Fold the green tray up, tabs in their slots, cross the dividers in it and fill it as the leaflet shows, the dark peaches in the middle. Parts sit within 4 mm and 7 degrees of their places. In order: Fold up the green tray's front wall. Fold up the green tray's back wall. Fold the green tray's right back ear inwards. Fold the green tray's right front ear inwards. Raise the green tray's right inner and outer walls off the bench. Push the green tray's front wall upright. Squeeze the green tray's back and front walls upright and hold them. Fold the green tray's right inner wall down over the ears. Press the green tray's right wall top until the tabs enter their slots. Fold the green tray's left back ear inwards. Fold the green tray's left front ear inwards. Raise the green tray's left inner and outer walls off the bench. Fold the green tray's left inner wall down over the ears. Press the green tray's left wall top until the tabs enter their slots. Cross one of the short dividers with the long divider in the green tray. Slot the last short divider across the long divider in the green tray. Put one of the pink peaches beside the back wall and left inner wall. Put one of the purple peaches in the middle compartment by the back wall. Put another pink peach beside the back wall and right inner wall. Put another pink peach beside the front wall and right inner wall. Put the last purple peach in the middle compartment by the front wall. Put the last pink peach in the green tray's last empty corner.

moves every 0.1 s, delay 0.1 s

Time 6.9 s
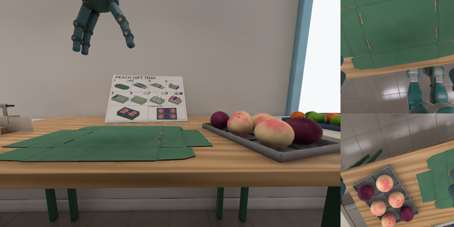C507 R537456287500600501403500523126t500425646i512574647m488574647e604419257 L457466328499600500597501478126t500575645i512426647m488426647e394430293

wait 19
B501502503
B502508509
B504515517
B507522525
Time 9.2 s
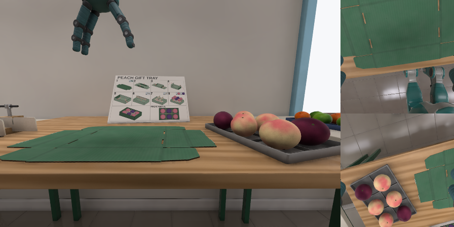C507 R537456287500600501403500523126t500425646i512574647m488574647e604419256 L457465328499600500597501478126t500575645i512426647m488426647e395430294

B508528532
B509531536
B509532537
B509531536
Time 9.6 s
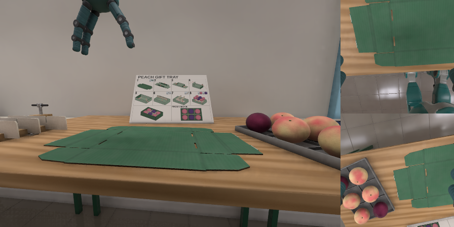C507 R537456287500600501403500523126t500425646i512574647m488574647e604419257 L457466328499600500598501478126t500575645i512426647m488426647e394430293

B508528533
B507524528
B505518521
B503510513
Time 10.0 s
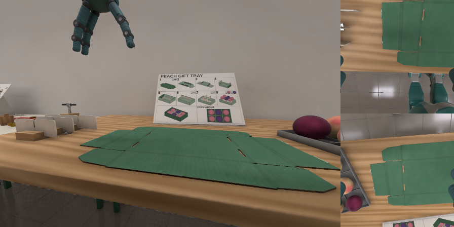C507 R537456287500600501403500523126t500425646i512574647m488574647e605419256 L457466328499600500597500478126t500575645i512426647m488426647e396430294

hold
hold
hold
hold
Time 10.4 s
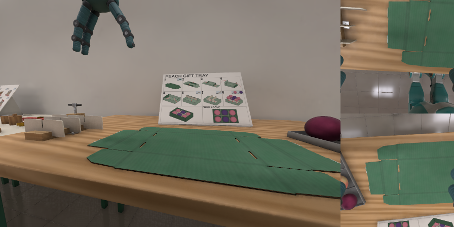C507 R537456287500600501403500523126t500425646i512574647m488574647e603419258 L457465328499600500597501478126t500575645i512426647m488426647e394430294

hold
hold
hold
R495512501501488500500t500506500i500494500m500494500 L514514509502500500500
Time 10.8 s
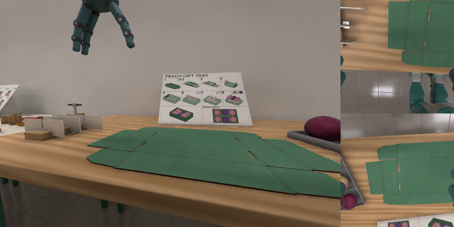C507 R537456287500600501403500523126t500425646i512574647m488574647e604419257 L457466328499600500597501478126t500575645i512426647m488426647e394430293

R489523502502476499500t500512500i500488500m500488500 L528528517503500500500
R488528502502472499500 L534533521504500500500
R489528502502473499500t500510499i500490499m500490499e497510513 L533532521505500499500
R488528501502472499500t500507500i500489500m500489500e496510513 L533532520505500499500
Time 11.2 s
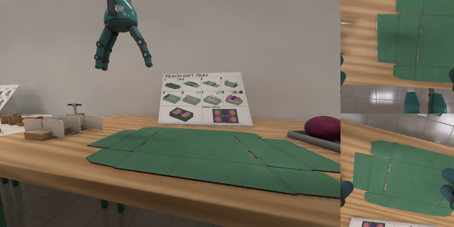C507 R533466288501600503401501489109t500436646i512562647m488562647e603423262 L468477335499600505597502478126t500575645i512426647m488426647e400430299

R488527501502472499500t500506500i500489500m500489500e494511514 L533532520504500499500
R489527502502473499500t500505500i500488500m500488500e495513514 L533533520504500499500
R488527503502473499500t500506500i500489499m500489499e495514515 L532532520505500499500
R488527502502472499500t500507500i500489494m500488494e495515515 L531533519505500499500
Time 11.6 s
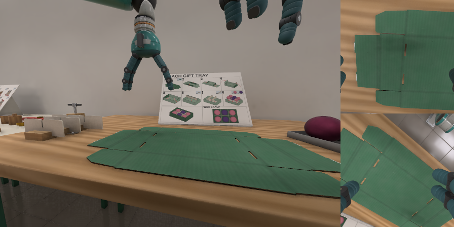C507 R528478289501600507414504449089t500444646i512549647m488549647e601428268 L483492344500599511597502478126t500575645i512426647m488426647e412433307

R488527501502472499500t500508500i500488489m500488489e495515514 L529534519504500499500
R488527502502472499500t500509499i500487485m500487485e496516514 L525536517504500499500
R488527502502473499500t500509496i500490489m500491489e494516514 L519539514
R488527502502473499500t500509493i500496494m500497494e494517514 L513543512502500500500
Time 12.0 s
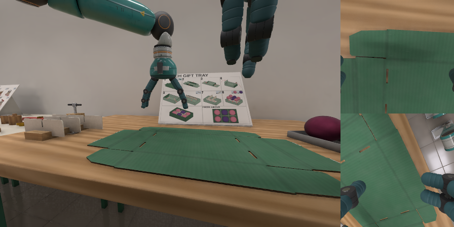C507 R522490289499600510444507418063t500453645i512533634m488533634e598434275 L495507351501599516597502478126t500575645i512426647m488426647e424439314

R489528502502472499500t500509489i500498498m500498498e494518513 L508543509
R489529502502472499500t500512488m500501499e495518512 L504527505
R490531501502473499500t500510497i500496499m500496499
R491533500501478500500t500497503i500499500m500499500
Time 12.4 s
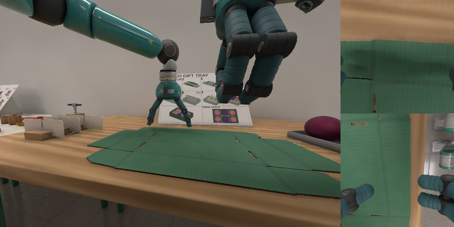C507 R516504290496599512488511401045t500468633i512530631m488531630e595445282 L498522355501598517597503478126t500575645i512426647m488426647e430446318

R493537500501484500500t500498500
R496543499501491500500t500500494i500502500
R497543498t500504495i500499499m500498499
R499527498t500508497i500494498m500494498
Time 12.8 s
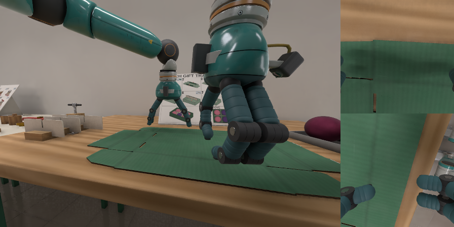C507 R514522290494599512504512401045t500467631i512529630m488529631e593457286 L498521355501598518597503478126t500575645i512426647m488426647e429446318

R500509499t500500499i500499500m500499500
Rt500503498i500498500m500498500
Rt500498499i500504501m500504501
R500500501 L500501500
R499506501e496500501 L501504499
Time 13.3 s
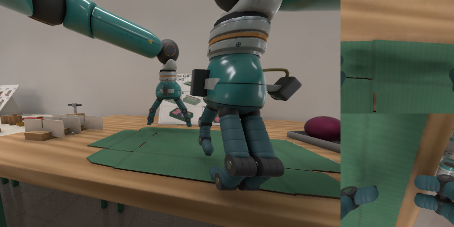C507 R514525290494599512504512401039t500470630i512527630m488527630e593458287 L498521355501598518597503478126t500575645i512426647m488426647e429446318

R498512500 L502508498
R498512500 L502510498
R499509501 L502509499
R500504501 L501509499
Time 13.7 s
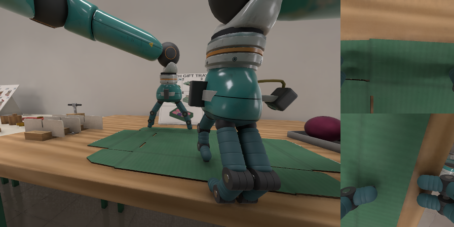C507 R513529290494599512504512401044t500469630i512530630m488530630e592460288 L499524354501598517597503478126t500575645i512426647m488426647e430447319

L500509500
L499511500
Ri500501502 L499514500
L499514500
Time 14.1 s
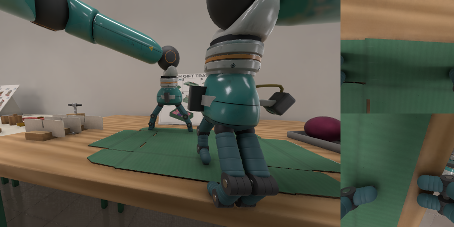C507 R513529290494599512504512401043t500469630i512529630m488530630e592460288 L500526354502598518597502478126t500575645i512426647m488425646e430449319

hold
Ri500502502 Lm500502501
hold
Lm500503501
R501502504i500503502
R502502507 Lm500504502
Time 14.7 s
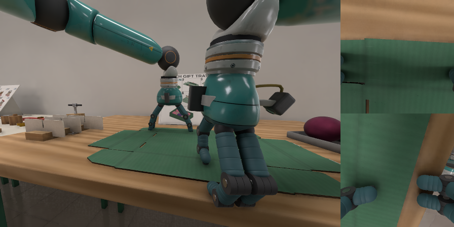C507 R513529290494599512504512401044t500469630i512529630m488530630e592460288 L500526354503598518597501478126t500575645i512426647m488424646e430449319

R503502509
R503502509
R502499506503500499500i500501503 Lm500504502
R500497503505499497500 Lt500499501m500505502
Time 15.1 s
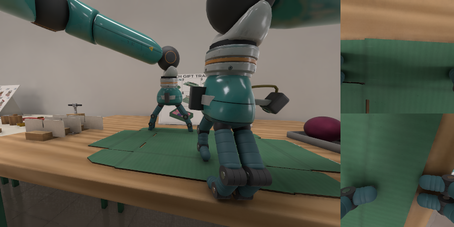C507 R514529293494599512503512401045t500469630i512532630m488530630e592461288 L500526354503598518597501478126t500575645i512426647m488425646e430449319

R499496502507499488500
R498495502508500479500i500498500
R498495502506503475500i500497499
R499495503504508475500i500495498 Lt500499500m500506502
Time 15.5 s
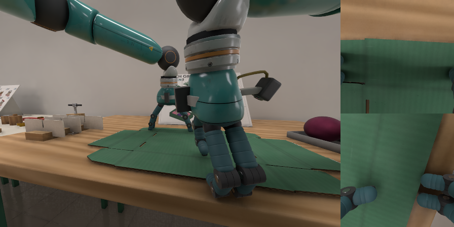C507 R514527293516596522507521403046t500469630i512534633m488530630e581456292 L500526354503598518597501478126t500575646i512426647m488425646e430449319

R502496504502518483500
R505497503500527493500i500494498e484496501
R507498500500531498500i500498498e494490498 Lm500506503e502502501
R506494498501530500500i500500499e500483496 Lt500498501
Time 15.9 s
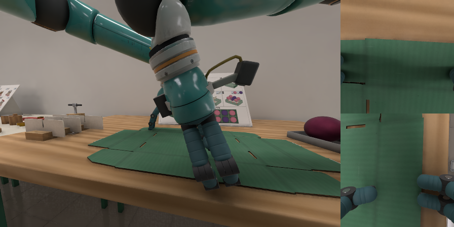C507 R516525293543590511475524406043t500469630i512529631m488530630e563451294 L500526354503598518597502478126t500576645i512426647m488425646e430448319

R506478502503522502500e508478493 Lm500507503
R506463507504513504500e517475490
R505463509505505506500e520477489 Lt500498501m500508503
R504472511505499507500
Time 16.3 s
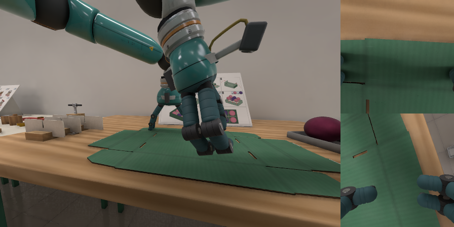C507 R518514294541591506454526415044t500469630i512529630m488530630e567443292 L500526354502598518597502478126t500576645i512426647m488425646e430448319

R503477513505496507500
R503478513506495507500 Lm500508503
R503478515506494507500 Lt500497501
R503479517505493506500 Lm500509503
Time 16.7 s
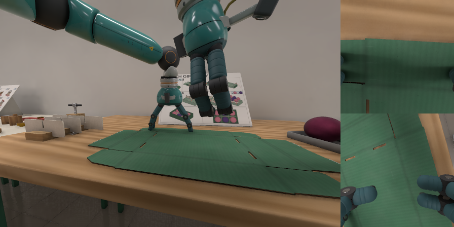C507 R520503299530594516456529415044t500469630i512529630m488530630e576437287 L500526354502598518597502478126t500576645i512426647m488425646e430448319

R503480518504492506500
R503481518504492506500
R503483519504492505500e516495491 Lm500510503
R503485520503491505500
